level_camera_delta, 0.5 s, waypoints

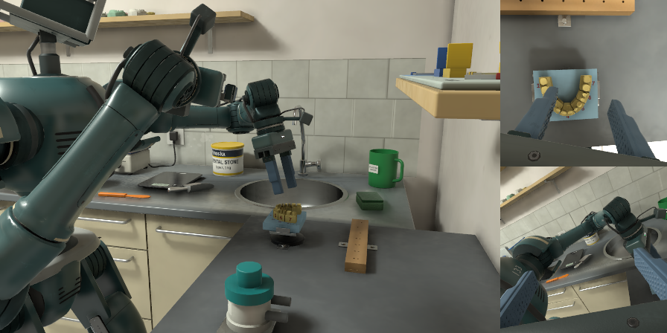R -88 18 683, 6 7 100, 97 23 -7, 110. L 76 248 917, 24 95 -17, -51 -3 -86, 58. Base. Camera 384, 0 22 98, 100 1 0

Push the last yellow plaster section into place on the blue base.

R500500500 L475472520474518459551 B500500500
